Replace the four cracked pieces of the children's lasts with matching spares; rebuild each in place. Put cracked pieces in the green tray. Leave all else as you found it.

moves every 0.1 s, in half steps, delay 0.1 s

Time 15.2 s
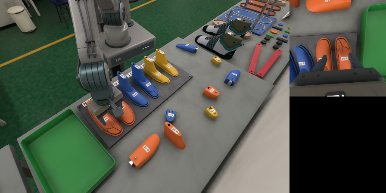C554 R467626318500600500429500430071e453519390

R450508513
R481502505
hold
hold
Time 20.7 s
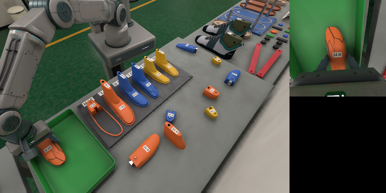C554 R406638292500600500431500428057e426552373

hold
hold
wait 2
R504464501500498500500
R513432501500494500500
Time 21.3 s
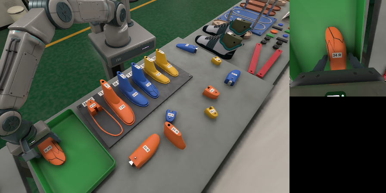C554 R406638292500600500431500428070e426552373

R546426497500478500500
R584452494500460500512
R609474491502448501500
R616484494500446500500
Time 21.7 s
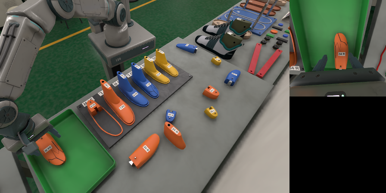C554 R412627292500600500439500421070e430545375

R615492495500444500500
R616498494500444500500
R614502493500444500500e536502490
R615502491500444500500
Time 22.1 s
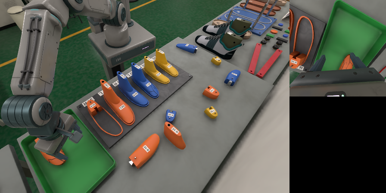C554 R438624290500600500478500402082e439541374

R614502493501444498500
R618504494501446498500
R616506494500446500500
R616506494500444500500
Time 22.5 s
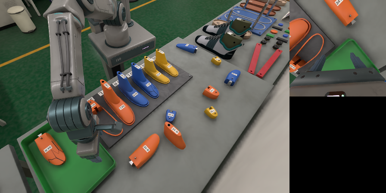C554 R462625289500600500518500402082e447543372

R614506493500444500500
R612508494500446500500
R601510494500452500500
R586512495500460500500
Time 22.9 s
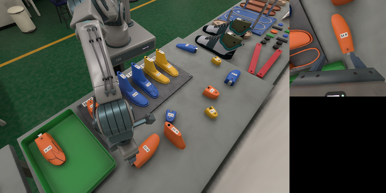C554 R486626287500600500555500416082e459549369

R550510498500476500500
hold
hold
R498500499
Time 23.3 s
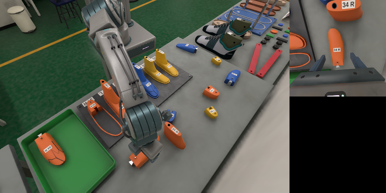C554 R497628287499600500570500429082e466553367

hold
hold
hold
R498518499
R499538502
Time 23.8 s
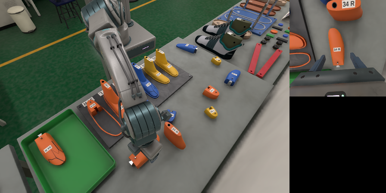C554 R497628287500600500570500428082e466554367

R499546502
R500538500
R500530500
R500524500
